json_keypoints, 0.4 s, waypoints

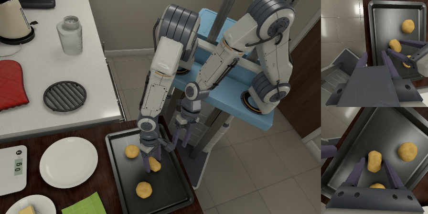R 644 -77 12, 8 31 -95, 97 -23 0, 57. L 552 -20 74, 35 13 -93, 72 -67 17, 43. Camera 1000 -50 787, -63 -12 -77, -42 89 20
{"right": {"points": [634.4, -114.0, 126.1, 606.5, -68.2, 12.2, 681.0, -85.9, 12.6]}, "left": {"points": [509.7, -35.6, 185.7, 574.4, -40.8, 80.0, 529.3, 1.7, 69.0]}}

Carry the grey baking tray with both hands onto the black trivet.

{"right": {"points": [634.6, -117.7, 150.2, 606.7, -71.3, 36.4, 681.1, -89.3, 36.6]}, "left": {"points": [509.5, -35.7, 185.6, 574.4, -40.9, 80.0, 529.3, 1.6, 68.9]}}
